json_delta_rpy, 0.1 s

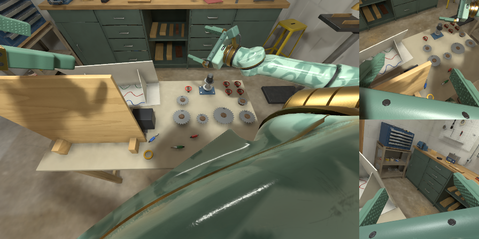R 472 -402 349, 97 24 -6, 23 -81 55, 110. L 401 21 506, 35 -71 -61, -93 -33 -15, 110. Base. Camera 92 -40 621, 43 -30 -85, -57 -82 0

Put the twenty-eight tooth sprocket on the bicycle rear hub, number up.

{"right": {"position": {"x": -1.0, "y": 3.8, "z": -17.5}, "rotation": {"roll": -0.7, "pitch": 3.4, "yaw": -2.8}}}
